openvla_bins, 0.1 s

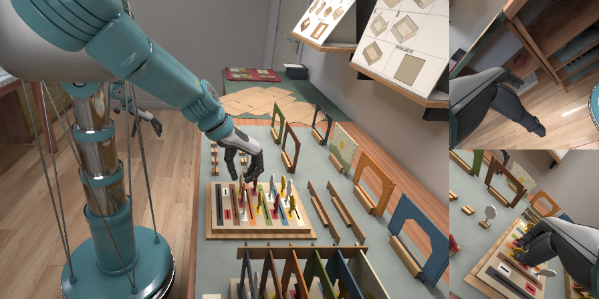R 40 63 698, -6 85 52, 100 1 9, 14, tips 15 32 125, 21 61 126, 4 61 126. L -359 -70 1312, -7 87 49, -97 5 -22, 96, tips 15 12 123, 21 -106 124, 4 -106 125. Base. Camera 1317, 5 -87 -49

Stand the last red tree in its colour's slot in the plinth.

123 114 131 127 129 127 39 128 128 128 128 128 128 128 128 128 128 128 128 128 128 128 255 128 128 128 128 128 128 128 128 128 128 128 128
